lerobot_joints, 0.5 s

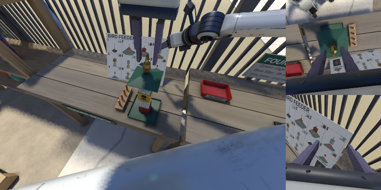R joints 118 56 -122 109 -125 43 64, 636 -257 262, 78 11 -62, 14 -99 0, 88. L joints 114 -7 -83 64 -70 103 -135, 424 -91 348, 1 0 -100, 50 87 0, 44. Torso joints 401. Base. Head -12 54. Camera 142 -15 541, 58 -12 -81, -21 -98 0
{"right_j1.pos": 118.1, "right_j2.pos": 55.9, "right_j3.pos": -122.5, "right_j4.pos": 108.7, "right_j5.pos": -124.5, "right_j6.pos": 42.6, "right_j7.pos": 64.5, "right_grip.pos": 69, "left_j1.pos": 113.9, "left_j2.pos": -6.7, "left_j3.pos": -83.3, "left_j4.pos": 64.5, "left_j5.pos": -70.0, "left_j6.pos": 103.0, "left_j7.pos": -135.2, "left_grip.pos": 34, "t1.pos": 401.2, "forward.pos": 0.0, "left.pos": 0.0, "turn_left.pos": 0.0, "pan.pos": -12.2, "tilt.pos": 53.7}

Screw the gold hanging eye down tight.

{"right_j1.pos": 118.1, "right_j2.pos": 55.9, "right_j3.pos": -122.5, "right_j4.pos": 108.7, "right_j5.pos": -124.5, "right_j6.pos": 42.6, "right_j7.pos": 64.5, "right_grip.pos": 69, "left_j1.pos": 115.3, "left_j2.pos": -6.7, "left_j3.pos": -84.8, "left_j4.pos": 64.1, "left_j5.pos": -68.3, "left_j6.pos": 102.3, "left_j7.pos": -113.7, "left_grip.pos": 34, "t1.pos": 401.2, "forward.pos": 0.0, "left.pos": 0.0, "turn_left.pos": 0.0, "pan.pos": -12.2, "tilt.pos": 53.7}
